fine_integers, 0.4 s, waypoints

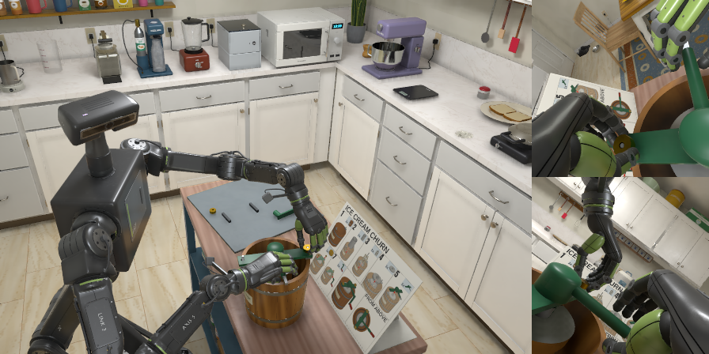R 523 -117 1039, 59 38 -71, 60 38 71, 34, tips 15 22 124, 21 71 125, 4 71 125, -12 72 122, -28 74 110. L 598 2 1032, 1 -1 -100, -63 78 -1, 15, tips 23 -35 123, 20 -66 125, 4 -63 125, -13 -60 122, -27 -62 110. Base. Camera 489 -1047 1946, -1 84 -54, 100 3 1
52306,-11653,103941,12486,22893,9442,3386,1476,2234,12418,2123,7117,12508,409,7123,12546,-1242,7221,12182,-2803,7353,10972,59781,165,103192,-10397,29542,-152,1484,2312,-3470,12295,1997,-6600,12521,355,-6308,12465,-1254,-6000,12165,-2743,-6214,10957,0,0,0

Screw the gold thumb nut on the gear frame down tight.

52271,-11638,103955,12479,22897,9421,3420,1468,2247,12418,2128,7194,12498,416,7114,12555,-1238,7292,12179,-2797,7373,10972,59768,241,103302,-9877,29782,-76,123,1226,-6774,10629,1976,-4435,11703,468,-5164,11898,-1255,-5993,12168,-2737,-6210,10959,0,-10,2
